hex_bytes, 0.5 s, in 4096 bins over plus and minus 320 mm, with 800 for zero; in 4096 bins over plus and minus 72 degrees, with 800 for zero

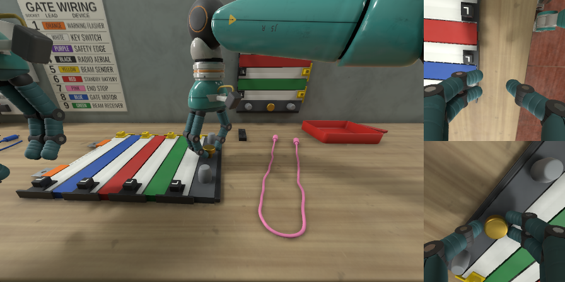R -5 157 317, 0 100 -1, -78 0 -62, 29, tips 0 -23 145, 12 22 147, -12 23 147. L -233 93 159, 0 100 0, -2 0 -100, 29, tips 0 24 145, 12 -22 146, -12 -23 146. Base. Head 0 24. Camera 1056, 0 41 91, 100 0 0

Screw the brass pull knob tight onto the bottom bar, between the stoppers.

7FA8057FE8068041DBD4F80081B8008007E58018007E2800800800800800800800C4C800800800800800800800800800800800800800800
